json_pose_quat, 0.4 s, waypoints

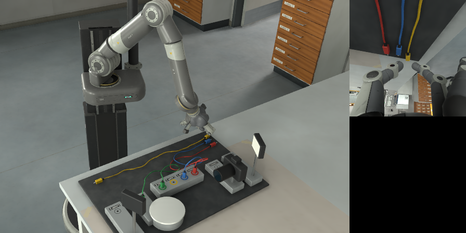R 279 452 66, -26 47 -85, -85 -52 -3, 21, tips 0 -23 176, 30 125 157, 0 21 178, -30 124 157. Base. Camera 1839 -154 1285, -79 23 -57, 25 97 4
{"arm": {"position": [0.279, 0.452, 0.066], "rotation": [0.147, -0.841, 0.465, 0.235], "gripper": 0.021, "thumb": [0.000, -0.023, 0.176], "index": [0.030, 0.125, 0.157], "middle": [0.000, 0.021, 0.178], "ring": [-0.030, 0.124, 0.157]}, "base": [0.000, 0.000, 0.000]}

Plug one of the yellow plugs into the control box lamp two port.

{"arm": {"position": [0.275, 0.459, 0.031], "rotation": [0.123, -0.880, 0.387, 0.246], "thumb": [0.000, -0.023, 0.175], "index": [0.030, 0.124, 0.156], "ring": [-0.030, 0.125, 0.157]}}
